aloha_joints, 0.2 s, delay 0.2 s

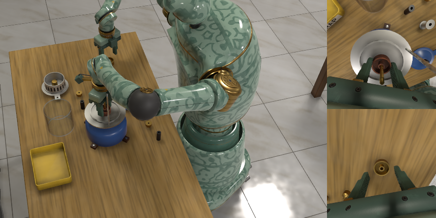R joints 122 77 -121 133 -126 90 -89, 398 -326 51, -1 -1 -100, -88 -47 1, 60. L joints 129 19 -112 105 132 -84 59, 488 52 136, -1 0 -100, -69 -72 1, 42. Torso joints 170. Base. Camera 636 1118 1361, -22 -62 -75, -96 28 5
[2.251, 0.334, -1.958, 1.834, 2.309, -1.474, 1.038, 0.38, 2.132, 1.338, -2.120, 2.317, -2.191, 1.579, -1.545, 0.55, 0.170, 0.000, 0.000, 0.000]

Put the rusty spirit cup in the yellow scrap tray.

[2.365, 0.337, -1.931, 1.809, 2.463, -1.551, 1.018, 0.29, 2.136, 1.340, -2.119, 2.320, -2.191, 1.583, -1.547, 0.55, 0.169, 0.000, 0.000, 0.000]
